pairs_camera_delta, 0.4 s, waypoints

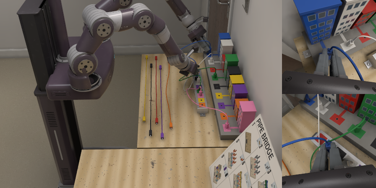R 266 -111 1753, 50 22 83, 75 38 -55, 11. L 357 -245 1910, 60 80 9, -59 51 -63, 11. Base. Camera 1049, -5 -79 -61

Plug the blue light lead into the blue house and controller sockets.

R: position x=+4 y=+0 z=+5 rotation rx=+0.5 ry=-0.1 rz=-0.2 grip=-11 | L: position x=+1 y=+7 z=+5 rotation rx=+0.7 ry=+0.1 rz=+0.0 grip=-11 | base forward=+0 left=+0 turn_left=+0.0
